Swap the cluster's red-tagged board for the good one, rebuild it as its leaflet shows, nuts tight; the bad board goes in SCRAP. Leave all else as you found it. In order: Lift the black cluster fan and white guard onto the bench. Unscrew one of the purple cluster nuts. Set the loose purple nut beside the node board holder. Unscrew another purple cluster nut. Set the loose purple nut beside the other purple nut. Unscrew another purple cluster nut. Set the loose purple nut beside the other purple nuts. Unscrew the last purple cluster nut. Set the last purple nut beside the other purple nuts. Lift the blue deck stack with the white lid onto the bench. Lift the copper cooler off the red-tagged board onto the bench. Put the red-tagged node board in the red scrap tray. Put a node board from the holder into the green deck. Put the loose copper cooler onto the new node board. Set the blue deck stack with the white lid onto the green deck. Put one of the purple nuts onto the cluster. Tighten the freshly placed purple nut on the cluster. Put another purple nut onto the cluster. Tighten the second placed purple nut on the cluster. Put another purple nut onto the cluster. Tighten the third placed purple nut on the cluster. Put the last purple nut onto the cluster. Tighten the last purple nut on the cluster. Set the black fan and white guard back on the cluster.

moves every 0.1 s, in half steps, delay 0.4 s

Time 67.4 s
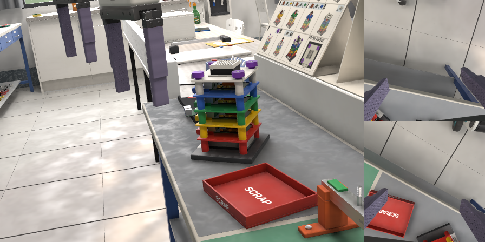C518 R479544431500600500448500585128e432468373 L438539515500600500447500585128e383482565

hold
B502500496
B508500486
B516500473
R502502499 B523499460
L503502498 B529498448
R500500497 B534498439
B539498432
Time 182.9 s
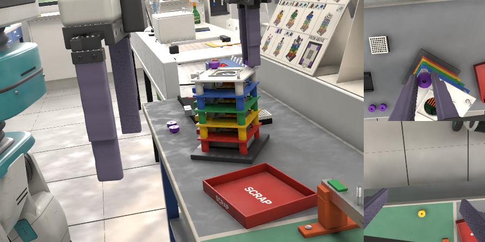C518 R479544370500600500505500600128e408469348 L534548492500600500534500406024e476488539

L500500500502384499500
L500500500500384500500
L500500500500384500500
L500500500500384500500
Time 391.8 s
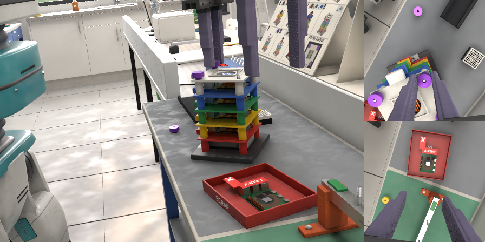C518 R531534408500600500593500538064e460473384 L515548500500600500572500570025e474492562

L500500500500616500500e501496502
L500500500498616501500
L500500500498618501500
L500500500500618500500e502498499
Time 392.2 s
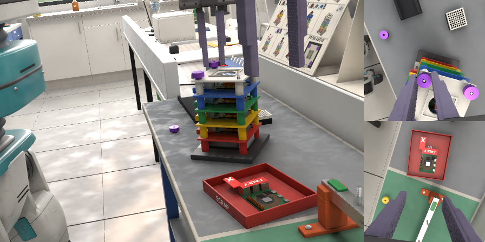C518 R531534408500600500593500538064e460473384 L515548500500600500599500489025e474492562

L500500500499616498500
L500500500500616500500
L500500500500618500500e502496499
L500500500500618500500
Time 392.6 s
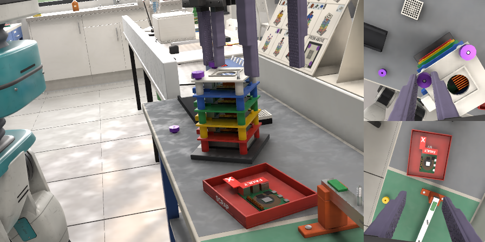C518 R531534408500600500593500538064e460473384 L515548500499600500555500416025e474492562

L500500500500616500500
L500500500500598500500
L500500500500554500500
hold
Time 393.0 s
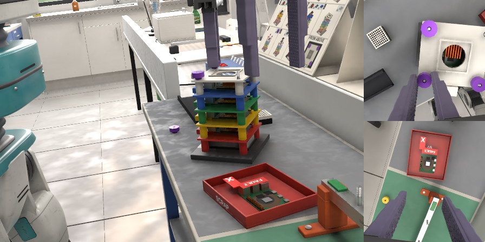C518 R531534408500600500593500538064e460473384 L515548500500600500470500405025e474491562

L500500500500502500500
hold
hold
L500500500500500500514
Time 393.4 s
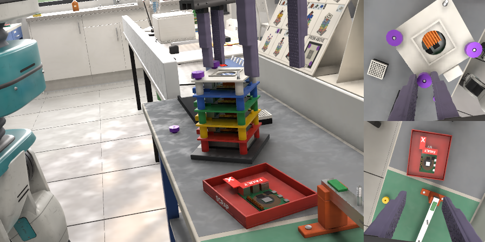C518 R531534408500600500593500538064e460473384 L515548500500600500424500435025e474491562

L500500500500500500509
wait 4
L500500500500482500500e501494502
L500500500500436500500
L500500500500398500500
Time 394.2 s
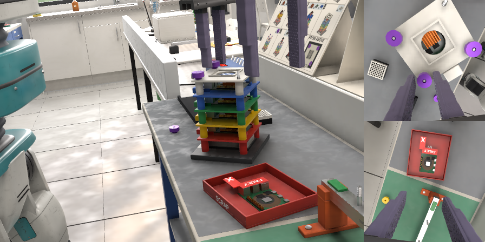C518 R531534408500600500593500538064e460473384 L515548500500600500423500436034e474491562

L500500500500386500500e501500502
L500500500500384500500
L500500500500382500500
L500500500500382500500e501500502
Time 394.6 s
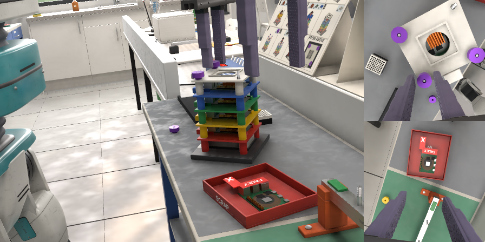C518 R531534408500600500593500538064e460473384 L515548500500600500439500421034e474491562

L500500500500382500500
L500498500500384500500
L500500500500384500500e502500499
L500500500500382500500
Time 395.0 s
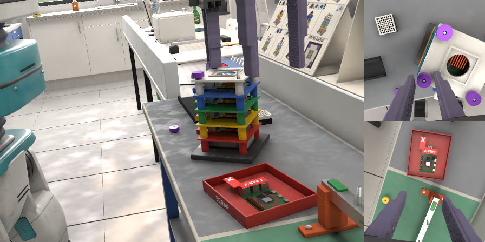C518 R531534408500600500593500538064e460473384 L515548500500600500522500402034e474491562

L500500500500382500500
L500500500500384500500e502498499
L500500500500384500500
L500498500500382500500
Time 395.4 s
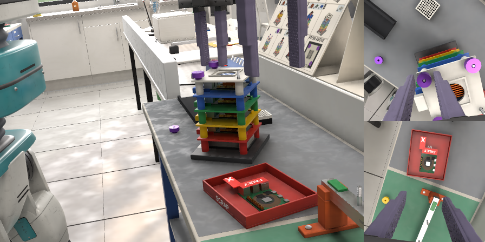C518 R531534408500600500593500538064e460473384 L515548500500600500589500455034e473492562

L500500500500382503500
L500500500498384501500e502496499
L500500500500384500500
L500500500500382500500
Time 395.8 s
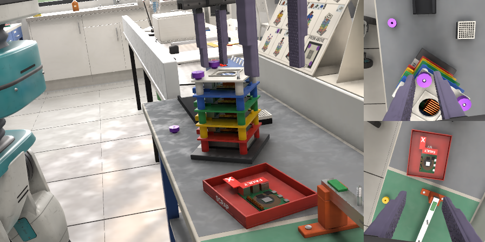C518 R531534408500600500593500538064e460473384 L515548500501600500592499540034e473492563

L500500500500382500500
L500500500500384500500e500500500
L499500498500384500500
L500500500500382500500
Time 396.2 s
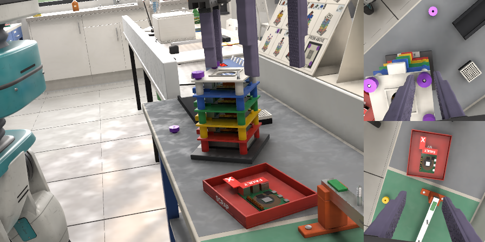C518 R531534408500600500593500538064e460473384 L515548500500600500527500596034e474492562

L500500500498382501500
L500500500500402500500e500500500
L500500500500446500500
hold
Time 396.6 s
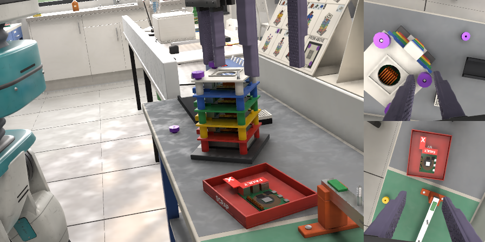C518 R531534408500600500593500538064e460473384 L515548500500600500443500582034e474492562

hold
L500500500500502500487
hold
hold
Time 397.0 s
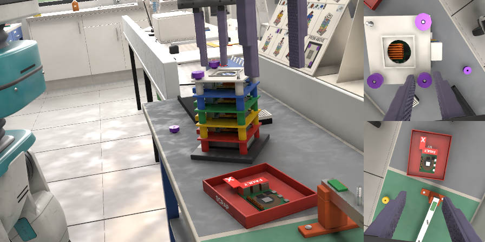C518 R531534408500600500593500538064e460473384 L515548500500600500404500528034e474493562

hold
L500500500500502500500
L500500500500540500500
L500500500500586500500
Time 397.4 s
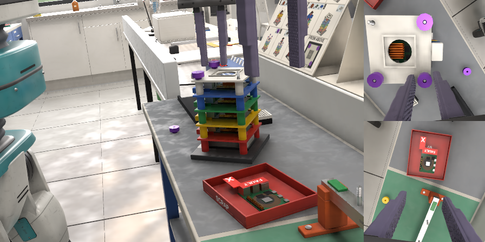C518 R531534408500600500593500538064e460473384 L515548500500600500404500527026e474493562

L500500500499610498500e501492502
L500500500500616500500
L502500499500618500500
L502500499500618500500
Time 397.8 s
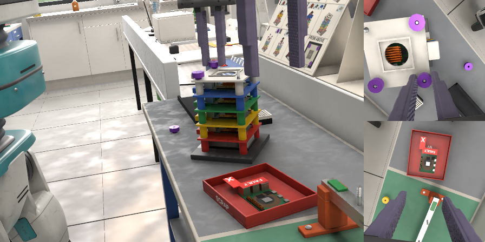C518 R531534408500600500593500538064e460473384 L515548500500600500412500547025e474493562

L502500499500618500500
L502500499500616500500e500492503
L502500499500616500500
L502500499500618500500
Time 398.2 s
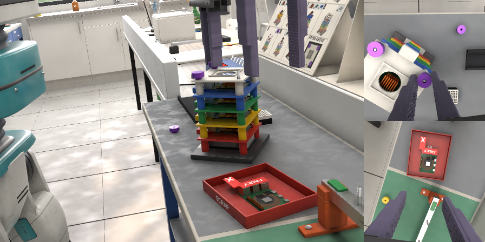C518 R531534408500600500593500538064e460473384 L514548500500600500480500598025e474492562

L502500499500618500500
L502500499500618500500
L502500499500618500500e500494503
L500500497498616501500
